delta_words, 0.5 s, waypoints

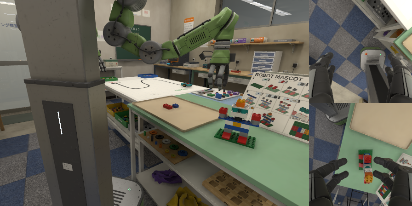R 272 136 685, 2 100 -1, 56 0 83, 59, tips 18 -37 138, 18 38 139, -18 38 138, -18 -38 139. L -426 128 1183, 0 100 0, 96 0 -27, 126, tips 18 74 147, 18 -74 147, -18 -74 147, -18 74 147. Base. Camera 369, 0 30 95, 100 -1 0

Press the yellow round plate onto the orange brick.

R left 32 up 1 away 11 tipleft 1 open 1t500499500i500500500m500500500r500500500 L right 1 tipaway 0 B500500500
